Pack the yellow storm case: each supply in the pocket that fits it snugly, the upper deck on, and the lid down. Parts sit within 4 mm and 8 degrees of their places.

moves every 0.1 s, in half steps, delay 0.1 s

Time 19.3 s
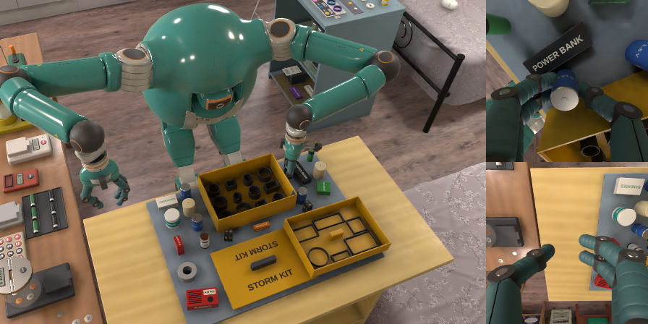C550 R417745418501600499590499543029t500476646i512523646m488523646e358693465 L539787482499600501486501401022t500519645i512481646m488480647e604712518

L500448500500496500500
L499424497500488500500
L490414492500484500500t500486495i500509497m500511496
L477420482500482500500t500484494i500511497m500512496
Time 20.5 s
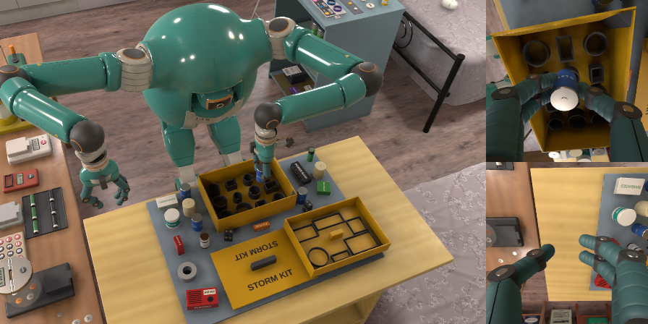C550 R417745418501600499591500543029t500476646i512523646m488523646e358692465 L514772462499600501519501402021t500519645i512481646m488480647e582706492

L481530488497498501500
hold
hold
L500498500
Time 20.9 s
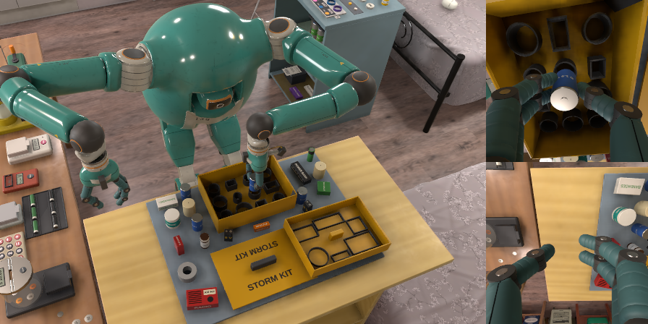C550 R417745419501600499590499543029t500476646i512523646m488523646e358692465 L511776461499600500520500402021t500519645i512481646m488480647e580709490

hold
L502504501502500501500
L504512500503500503500
L504518500503500503500
L504518502
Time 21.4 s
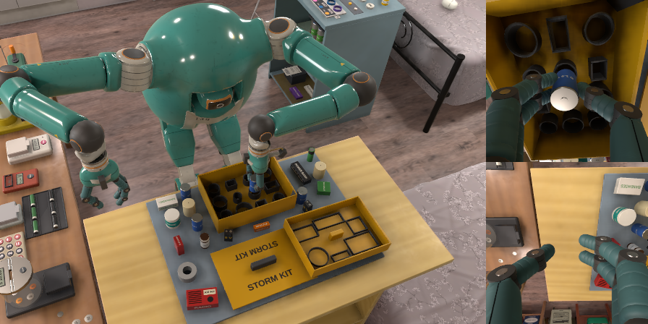C550 R417745418501600499590499543029t500476646i512523646m488523646e358692465 L512778460497600501520502402021t500519645i512481646m488480647e581710490

L502518501
L500520500
L498522499
L497522501
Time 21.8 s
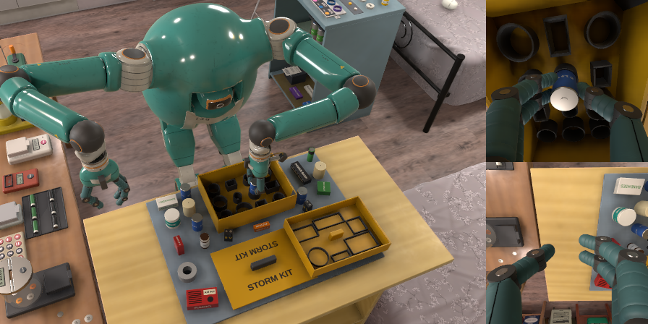C550 R417745419501600499590499543029t500476646i512523646m488523646e358692465 L512783461497600502520502402021t500519645i512481646m488480647e581713490

L500520500
L500518500
L500520500
L502520501
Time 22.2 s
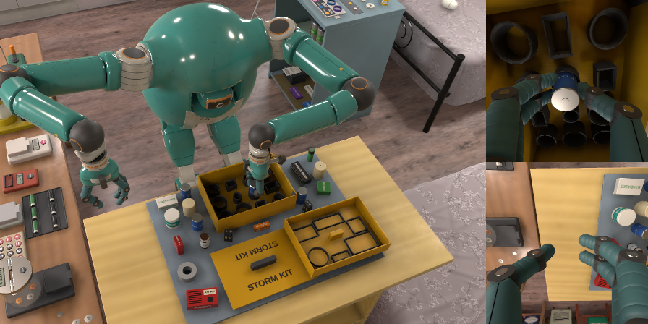C550 R417745419501600499591499543029t500476646i512523646m488523646e358692465 L512785461497600502520502402021t500519645i512482645m488481646e581715490

hold
hold
L504524502t500480491i500513496m500514495
L504528502t500474488i500517494m500519494
L504530502t500473487i500518494m500519493
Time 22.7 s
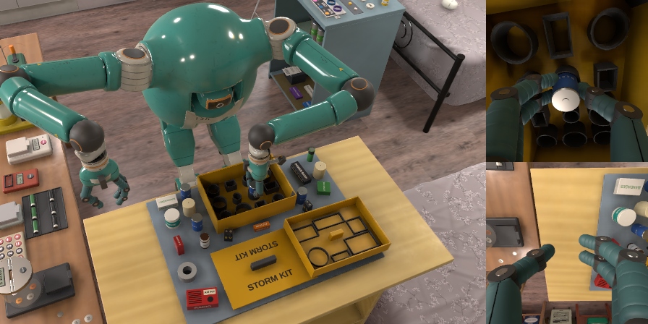C550 R417745419501600499590499543029t500476646i512523646m488523646e358692465 L511785460497600502520503402020t500519645i512482645m488481645e581715490

L504532502
hold
L505532504
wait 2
L507534505499500497500t500472486i500519494m500520493
L506536507500500496500
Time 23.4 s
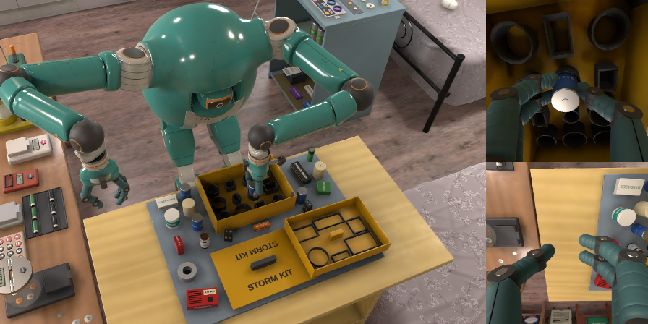C550 R417745419501600499590499543029t500476646i512523646m488523646e358692465 L511785460497600502520502402020t500519645i512483644m488481645e581715490

L508540507500500496500
hold
hold
hold
L503520503t500473488i500517495m500519495e500504500
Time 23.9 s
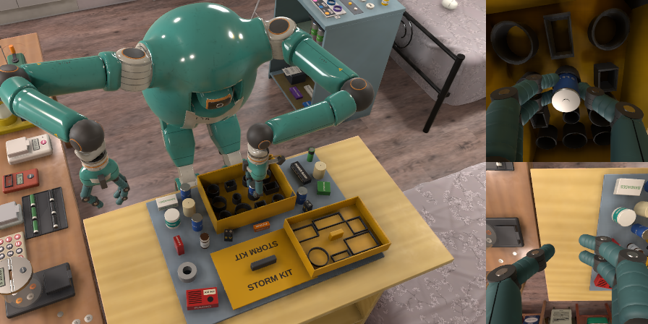C550 R417745419501600499590499543029t500476646i512523646m488523646e358692465 L511785460498600501520501402020t500519645i512483644m488482644e580715490

L500502500t500475488i500516495m500518495e493492495
L498496499
L497492501t500477489i500516494m500518494
L499488502t500479491i500515495m500517495
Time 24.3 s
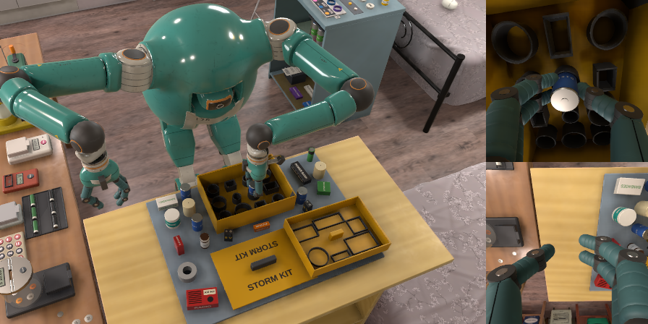C550 R417745418501600499590500543029t500476646i512523646m488523646e358693465 L511784460499600502520502402020t500519645i512482645m488480646e580714489

L500490500m500517494
L500494500
hold
hold
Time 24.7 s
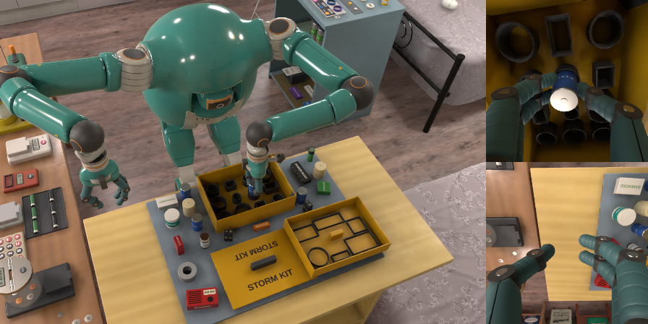C550 R417745418501600499591499543029t500476646i512523646m488523646e358693465 L511783460499600501520501402020t500519645i512482646m488480646e580713489

hold
L503502499501500503500
L503506499502500505500
L502510501
L500514500
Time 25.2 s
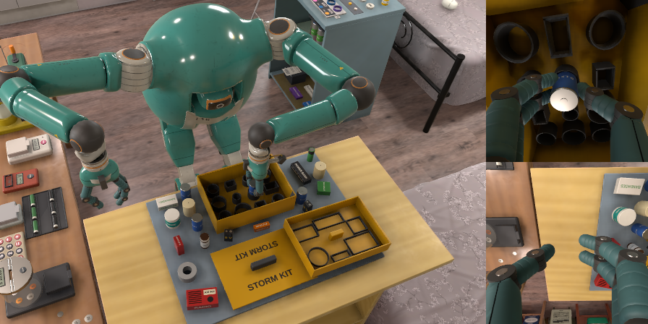C550 R417745418501600499590499543029t500476646i512523646m488523646e358693465 L511784460497600502520503402020t500519645i512482646m488480646e581714490

L500518500
L502520501
hold
L504520502
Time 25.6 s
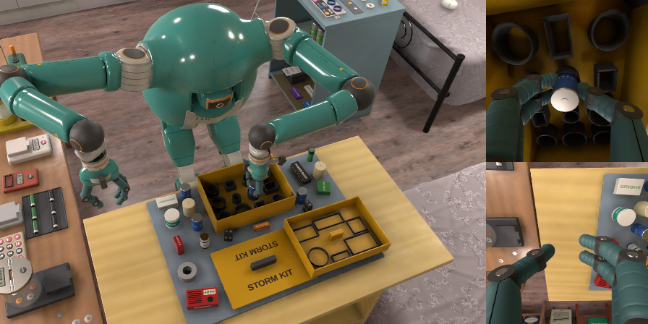C550 R417745419501600499591499543029t500476646i512523646m488523646e358693465 L511785460496600502520503402020t500519645i512482645m488481646e581715490

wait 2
L502506501
L500492500
L498476499498492499500
L497462501498484499500
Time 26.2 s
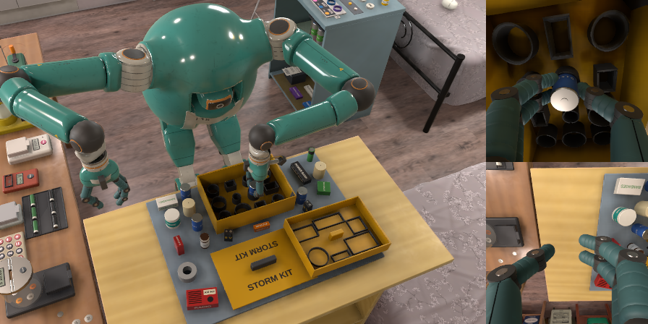C550 R417746418501600500590499543029t500476646i512523646m488523646e358693465 L511784460496600502521503402020t500519645i512482646m488480646e581713490

L499460502500474500500
L500466500500468500500
L501478498500478500500
hold
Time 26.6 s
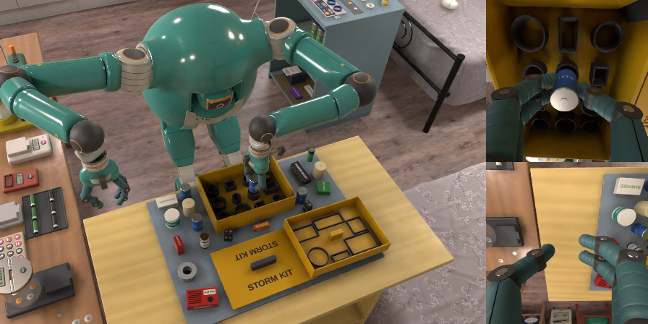C550 R417745418501600499590499543029t500476646i512523646m488523646e358693465 L511776460496600501539503408020t500519645i512482646m488480646e581710490

L500498500
hold
L500500500
L502510501498500504500
L504520502498500506500
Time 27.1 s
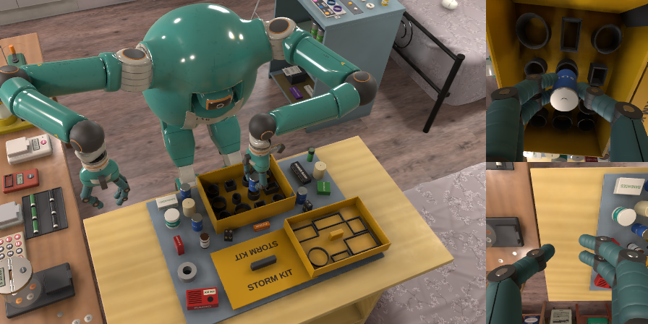C550 R417745418501600499590499543029t500476646i512523646m488523646e358693465 L511776460495600501540503409020t500519645i512482646m488480646e582710491

L504520502
L500518500
L498520499
L500522500e500506500
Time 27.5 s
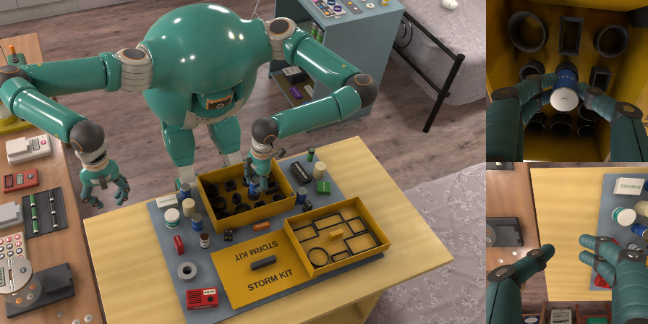C550 R417745418501600499590499543029t500476646i512523646m488523646e358693465 L512781460494600500540503409020t500519645i512482646m488480646e583712492

L499522502
L500520500
L500520500
L500520500
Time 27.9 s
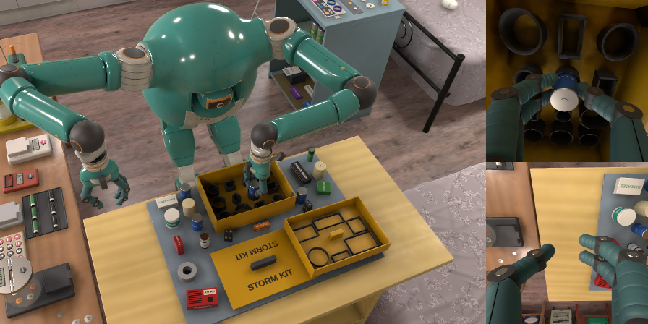C550 R417745419501600499590499543029t500476646i512523646m488523646e358692465 L511785460494600500540503408020t500519645i512482645m488481646e582715491

L502520501
hold
hold
hold
L503510503t500489496i500507498m500508498
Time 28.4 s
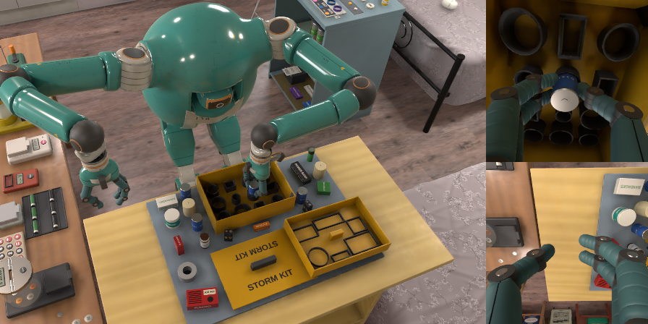C550 R417745419501600499590499543029t500476646i512523646m488523646e358692465 L511785460493600500540503408020t500519645i512482645m488481646e582715491

L503502503t500499500i500501500m500501500
L501500503t500501500i500499500m500499500
L497494501t500502500i500497500m500497500
L494460500499504493500t500502499i500496500m500496500
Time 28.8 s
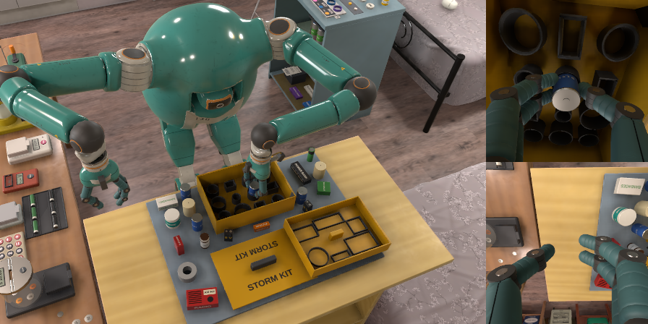C550 R417745418501600499590499543029t500476646i512523646m488523646e358692465 L511785460494600501540503409023t500522646i512482645m488480646e582715491

L494428500498508488500
L496446500499506491500i500499500m500499500
L498482499t500502500i500499500
Li500498501m500499500
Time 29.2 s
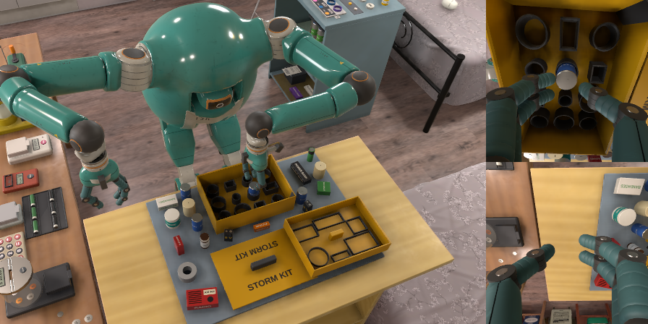C550 R417745419501600499591499543029t500476646i512523646m488523646e358692465 L510774460500600500537500407029t500524645i512478645m488477646e580708489

hold
Lt500497500i500502501m500503500
Lt500489501i500510501m500511501
Li500511501
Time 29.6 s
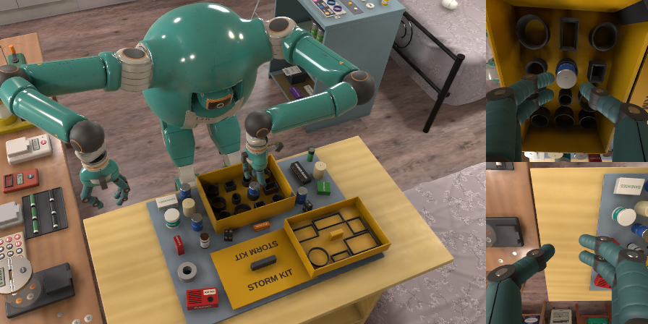C550 R417745419501600499590499543029t500476646i512523646m488523646e358692465 L510774460500600500537500407030t500524645i512477646m488477646e579708489

Lt500495500i500504500m500504500
Lt500493497i500506498m500506498
Lt500497500i500504500m500504500
Lt500493497i500506498m500506498
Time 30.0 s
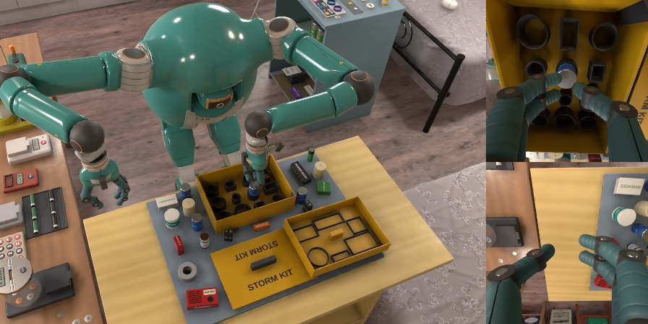C550 R417745419501600499590499543029t500476646i512523646m488523646e358692465 L510774460500600500537500407011t500514645i512486646m488486646e579708489

Lt500488495i500510496m500510496
L500502500t500501501i500499500m500499500
L500508500t500499500i500502500m500502500
L500514500t500494498i500506499m500505499
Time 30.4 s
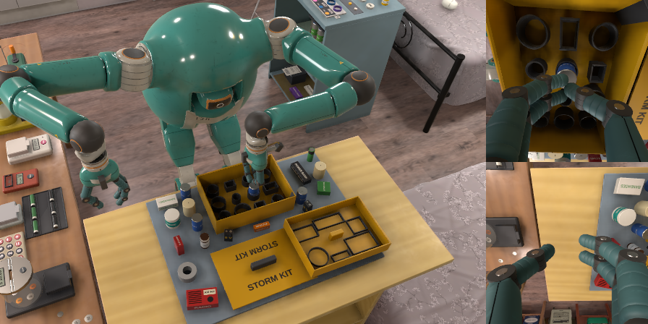C550 R417745419501600499590499543029t500476646i512523646m488523646e358692465 L510774460500600500537500407000t500505642i512493644m488493644e579708489

L500516500t500504502i500497502m500498502
L500516500m500496502
L500514500i500495502
L502514501
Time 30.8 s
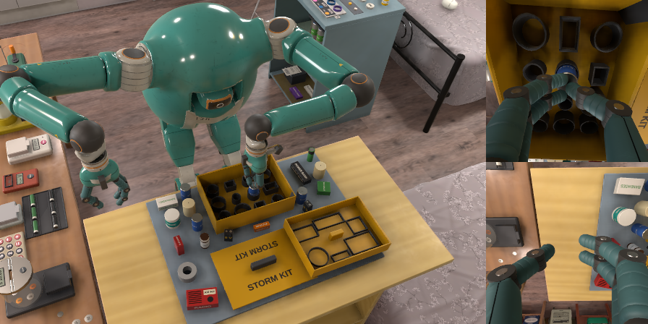C550 R417745419501600499590499543029t500476646i512523646m488523646e358692465 L510777460500600500537500407000t500508644i512492646m488492646e579710489

L502516501t500504501i500496501m500496501
Lt500505502m500496502
Li500495502m500495502
Lt500506503i500495503
L502514501t500512503i500489503m500489503
L500508500t500523502i500478502m500478502
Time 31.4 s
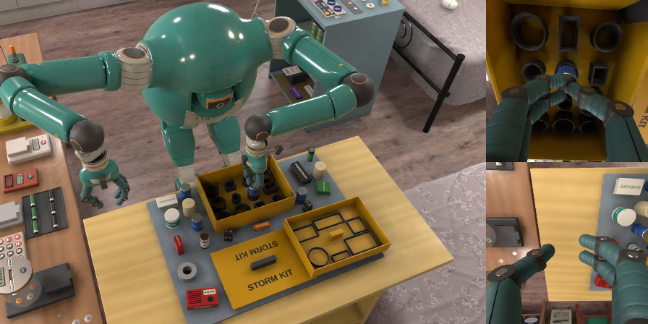C550 R417745419501600499590499543029t500476646i512523646m488523646e358692465 L510777460499600499537500407000t500509644i512492645m488492645e580710489

L499498502t500531502i500472502m500472502
L491480501502488501500t500517500i500471501m500471501e490484494
Re500500500 L477462493500476500500t500503500i500487500m500489500e481472488
L449456483500470500500t500495499i500501499m500502499e453472472
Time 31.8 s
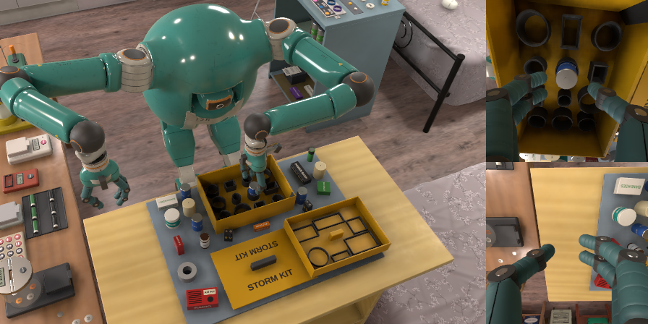C550 R417746419501600500590500543029t500476646i512523646m488523646e358693465 L509775460500600500543500410053t500535646i512465647m488464647e579709489

L420460474500470500500i500508500m500508500
L406478470500470500500i500507500
L401490468500470500500
L403502469500470500500
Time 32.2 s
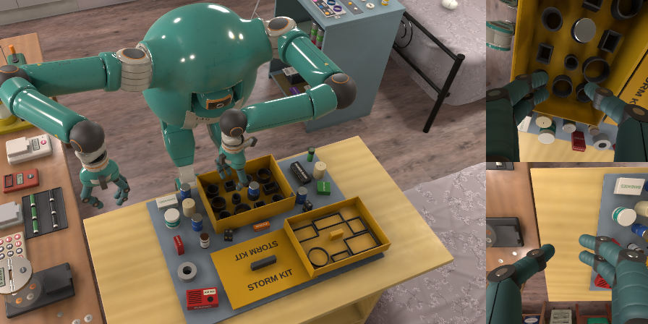C550 R417745418501600499590500543029t500476646i512523646m488523646e358692465 L489768453500600501565501424042t500530645i512470647m488471647e559704478

L403510469499470502500
L408518471499470502500
L414522473500470500500
L435524480500470500500
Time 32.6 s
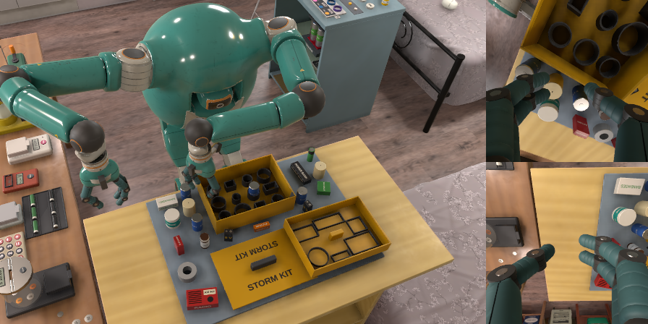C550 R417745418501600499590500543029t500476646i512523646m488523646e358692465 L468771447500600501581501441042t500530645i512471647m488471647e538707473

L460526488497472501500
L483518493497484501500
hold
L500500500
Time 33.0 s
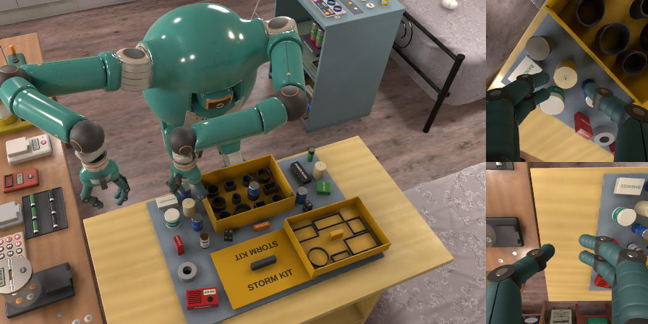C550 R417745419501600499590499543029t500476646i512523646m488523646e358692465 L463775445500600501588501452042t500530645i512471647m488471647e532709473

hold
L500502500
L500514500
L499528502499500502500
L497534501
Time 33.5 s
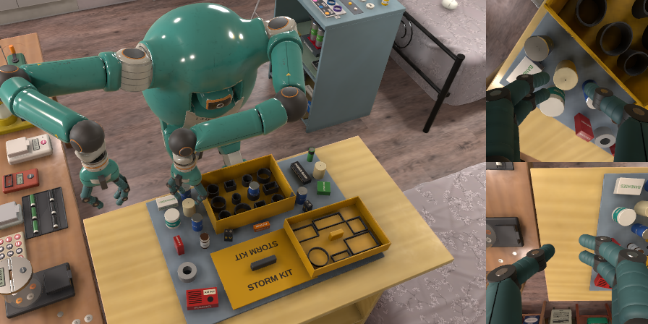C550 R417745419501600499590499543029t500476646i512523646m488523646e358692465 L463777445499600501588501452042t500530645i512471647m488471647e532710473

L500536500
L500530500
L500522500
L500512500
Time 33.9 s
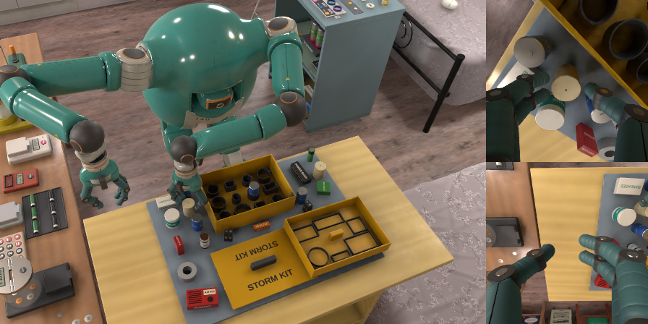C550 R417745418501600499591499543029t500476646i512523646m488523646e358692465 L463784445499600500588501452042t500530645i512471647m488471647e532714472

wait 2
Lt500497501i500504500m500505500
Lt500496501i500505500m500506500
Lt500495500i500505500m500506500
Lt500494500i500505500m500506500
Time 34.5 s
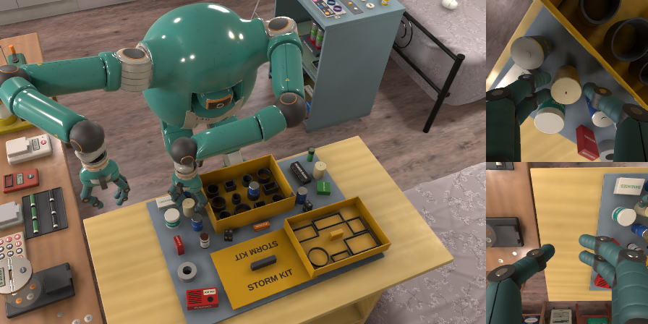C550 R417745419501600499590499543029t500476646i512523646m488523646e358692465 L463785445499600500588501452037t500528646i512474647m488474647e532715472

Lt500494500i500505500m500506500
Lt500499500i500505500m500501500
Lt500496498i500502499m500504498
Lt500489496i500507498m500509497
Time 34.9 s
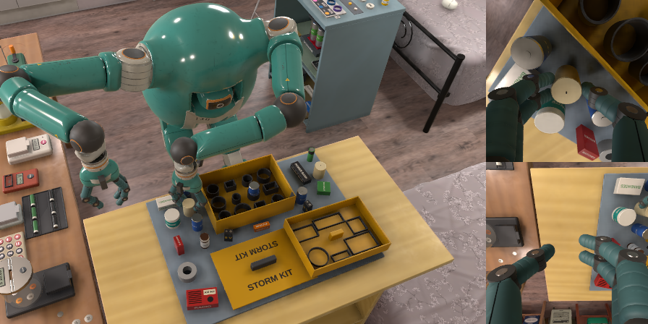C550 R417745419501600499590499543029t500476646i512523646m488523646e358692465 L463785445499600500588501452031t500526646i512478647m488477648e532715472

Lt500483494i500511496m500513496
Lt500482494i500512496m500514496
hold
hold
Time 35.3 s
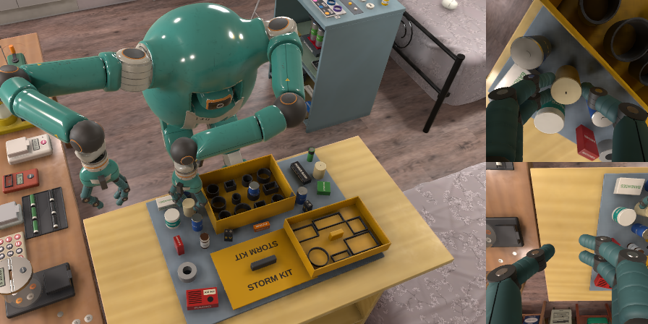C550 R417745418501600499590499543029t500476646i512523646m488523646e358692465 L463785445499600500588501452028t500524645i512478646m488478647e532715472

L500494500
L500480500
L500462500
L502442501
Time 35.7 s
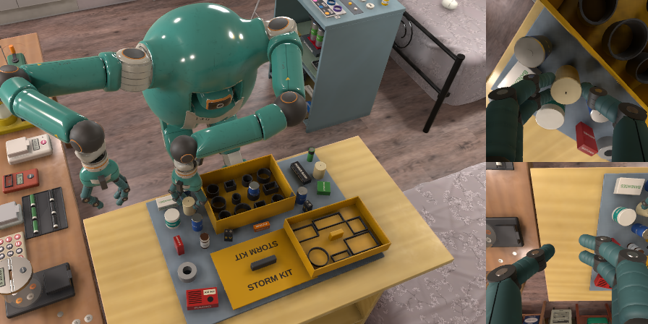C550 R417745418501600499590499543029t500476646i512523646m488523646e358692465 L463782445499600500588501452028t500523645i512478646m488478647e532714472

L508426501
L518422503500514500500
L530428506500528500500
L545438507500532500500
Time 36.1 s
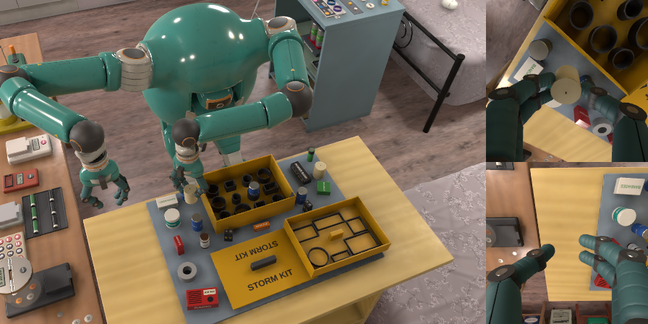C550 R417745419501600499590499543029t500476646i512523646m488523646e358692465 L465766446498600500584501445028t500523645i512478646m488478647e535705473

L556452510501534498500
L566482512501534498500
L566510512500534500500
L552542510502534501500
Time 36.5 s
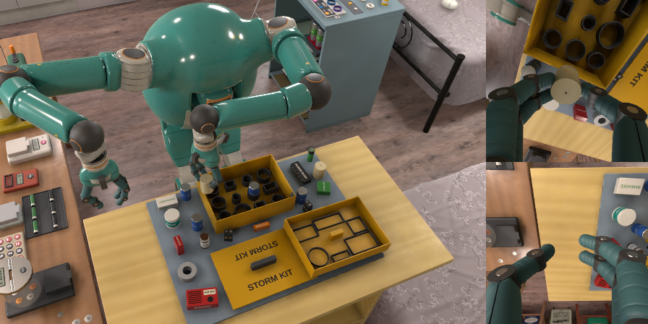C550 R417745419501600499590499543029t500476646i512523646m488523646e358692465 L478759448499600500567500426028t500523645i512478646m488478647e547700475

L530562506501532498500
L512562503501518498500
L504550502500506500500
L500528500
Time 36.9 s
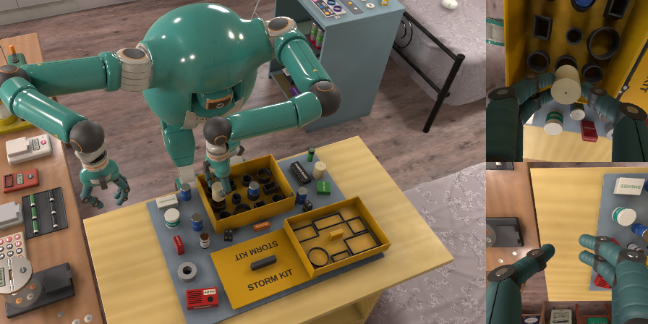C550 R417745418501600499591499543029t500476646i512523646m488523646e358692465 L484771449499600501552501415028t500523645i512478646m488478647e554707476

hold
hold
hold
L501510503501500503500
L501520503
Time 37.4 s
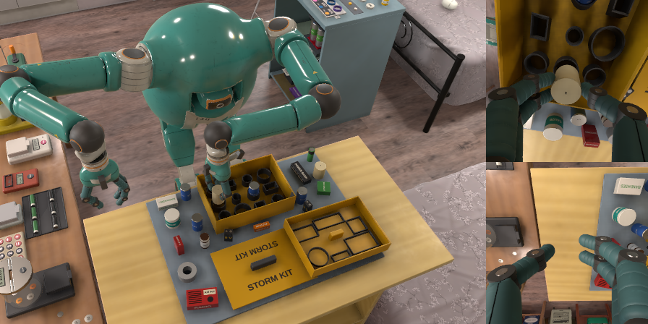C550 R417745419501600499590499543029t500476646i512523646m488523646e358692465 L484773449499600500552501415028t500523645i512478646m488478647e555710476

L502522501
L500518500499500502500
L500520500
L502522501
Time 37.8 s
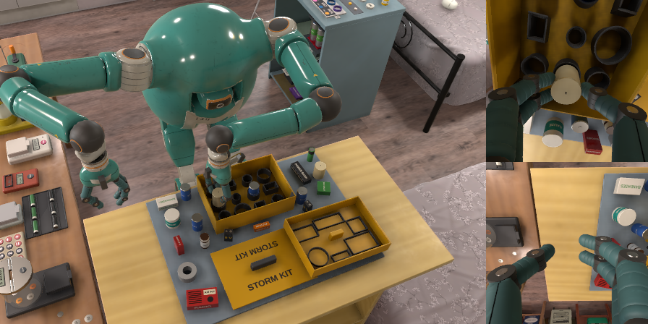C550 R417745418501600499590499543029t500476646i512523646m488523646e358692465 L484778449497600500552502415028t500523645i512478646m488478647e556713476

L502526501
L500530500
L502532501
L501530503
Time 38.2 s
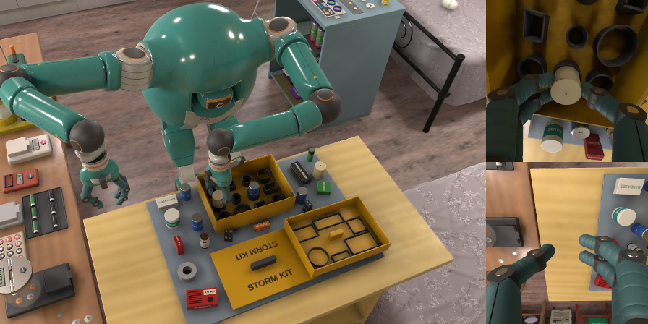C550 R417745419501600499590499543029t500476646i512523646m488523646e358692465 L484781449497600500552502415028t500523645i512478646m488478647e556714476

L501524503
hold
hold
hold
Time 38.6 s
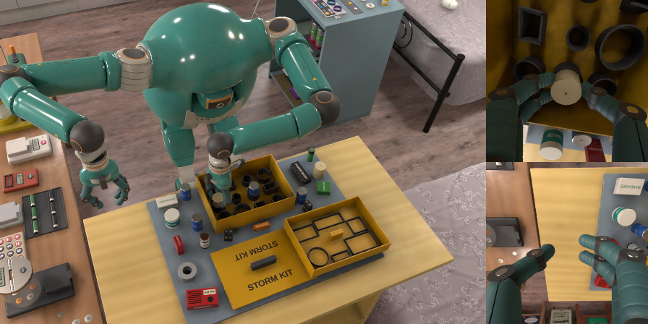C550 R417745419501600499590499543029t500476646i512523646m488523646e358692465 L484783449496600500552502415028t500523645i512478646m488478647e556716476

L500506500t500492498i500506499m500507498
L500502500t500499500i500501500m500501500e498492499
L502502501t500501500i500499500m500499500
L502498501t500502500i500497500m500497500
L500478500496508498500t500503500i500496500m500496500
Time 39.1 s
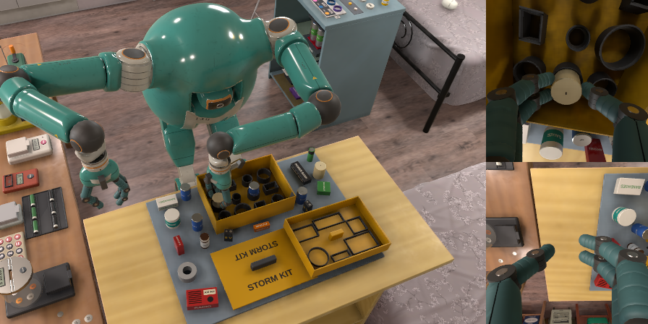C550 R417745419501600499590499543029t500476646i512523646m488523646e358692465 L484783450497600500552502415031t500525646i512477646m488477647e556715476

L498456499491516496500t500503500
L490438492489518495500m500497500
L481436479490518494500i500498500
L468450463490518494500
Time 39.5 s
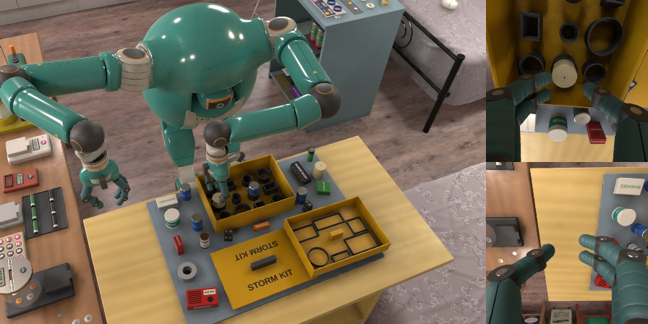C550 R417745419501600499591499543029t500476646i512523646m488523646e358692465 L483771447500600493541494409038t500528646i512473647m488472647e553707476

L456468449489518495500
L452490443489518495500
L453508446490518494500
L463524459490518494500
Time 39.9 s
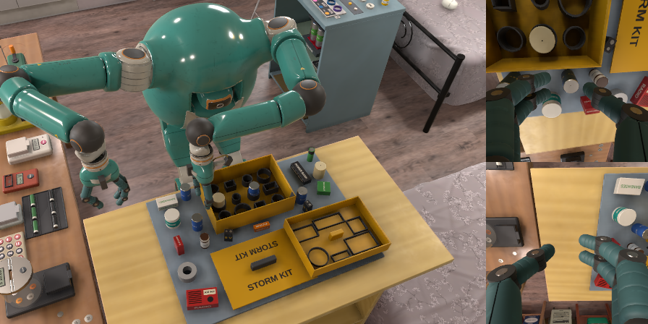C550 R417745419501600499590500543029t500476646i512523646m488523646e358692465 L473768435503599485527485405039t500529646i512472647m488472647e540705473

L476528473490516494500
L490520487493510497500
hold
hold
